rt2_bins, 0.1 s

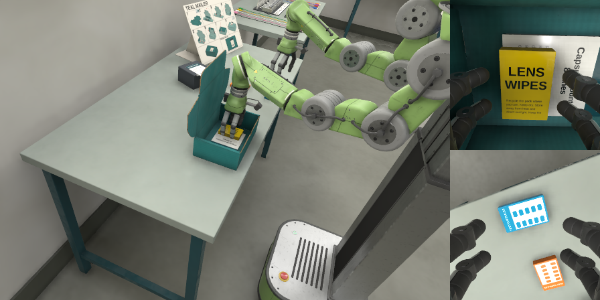R 467 -403 941, 0 0 -100, 31 95 0, 76, tips 19 -46 147, 18 45 146, -18 46 147, -18 -46 147. L 543 -10 840, 1 0 -100, -2 100 0, 73, tips 18 45 146, 18 -44 146, -18 -44 147, -18 44 147. Base. Camera 312 881 1506, 20 -74 -65, -92 -37 13

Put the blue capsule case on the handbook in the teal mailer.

0 128 128 128 128 128 123 101 128 128 128 128 128 128 128 128 128 128 128 128 128 129 131 128 129 128 105 128 128 128 128 128 128 128 128 128 128 128 128 128 128 128
